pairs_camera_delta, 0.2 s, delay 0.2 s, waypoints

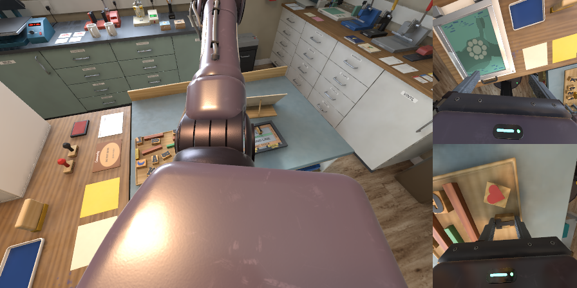R -43 63 793, 0 60 80, 18 79 -59, 42. L -458 316 248, 0 60 80, 9 -80 60, 110. Base. Head -85 53. Camera 1560, 0 -60 -80

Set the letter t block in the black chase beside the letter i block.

R: position x=+0 y=-3 z=-5 rotation rx=+0.1 ry=+0.0 rz=+0.0 grip=-7 | L: position x=+0 y=+0 z=+0 rotation rx=+0.1 ry=+0.0 rz=+0.0 | base forward=-1 left=+0 turn_left=-0.1 | head pan=+0.1 tilt=+0.0
